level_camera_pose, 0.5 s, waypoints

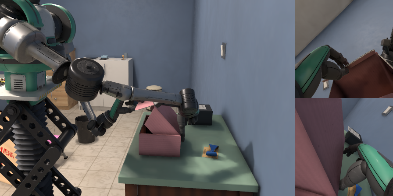R 142 378 982, 3 96 27, 17 -27 95, 90, tips 12 -6 124, 23 98 125, 6 98 125, -10 40 66, -21 39 59. L -22 282 1022, 99 -7 -9, 7 100 -2, 0, tips 14 -41 124, 24 -56 126, 6 -56 125, -10 -40 58, -22 -40 53. Base. Camera 450, 0 25 97, 100 -1 0
R535594495503596527517473595090t500500500i500500500m500500500r500500500l500500500 L495570506599493491507600498000t500500500i500500500m500500500r500500500l500500500 B500500500

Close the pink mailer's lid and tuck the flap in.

R535594496503597522518478596086t508503500i502500500r500499500 L497578505599511492489599500023t501515500i499487499m500486500r500501503l501501503
